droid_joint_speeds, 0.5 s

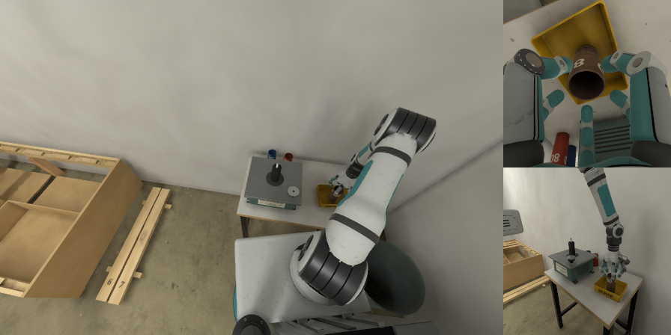R joints 41 61 93 0 26 -134, 470 -352 129, 0 0 -100, -5 100 0, 66, tips 0 -41 146, 39 -13 146, 24 33 147, -25 33 147, -39 -13 147. Torso joints 866. Base. Camera 15 177 1061, 57 -5 -82, -9 -100 0

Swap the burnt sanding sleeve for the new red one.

[-0.08, -0.34, 0.15, 0.00, 0.19, 0.08, 0.58, 0.000, 0.000, 0.000, 0.000, 0.000, 0.000, 0.000, 0.000, 0.000, 0.000, 0.000, 0.000, 0.000, 0.000, 0.000, 0.000, 0.000, 0.000, 0.000]
